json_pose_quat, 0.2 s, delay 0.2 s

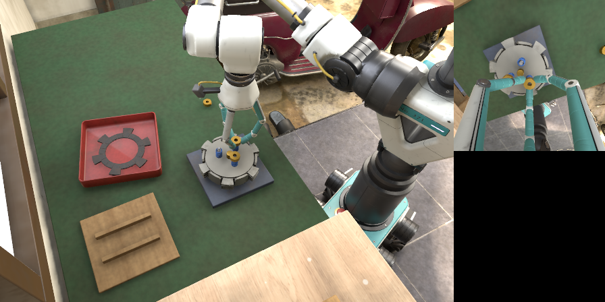R 413 -301 102, 0 0 -100, -95 -31 0, 18, tips 0 -15 199, 13 8 200, -13 8 199. Camera 817 47 787, -43 -40 -81, -70 72 2
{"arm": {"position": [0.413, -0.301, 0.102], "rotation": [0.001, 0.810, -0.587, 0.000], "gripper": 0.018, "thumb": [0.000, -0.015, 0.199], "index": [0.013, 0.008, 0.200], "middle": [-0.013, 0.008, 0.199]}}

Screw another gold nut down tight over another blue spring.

{"arm": {"position": [0.413, -0.302, 0.102], "rotation": [0.002, 0.381, -0.924, 0.000], "gripper": 0.003, "thumb": [0.000, -0.001, 0.194], "index": [-0.005, -0.003, 0.192], "middle": [0.004, -0.003, 0.192]}}
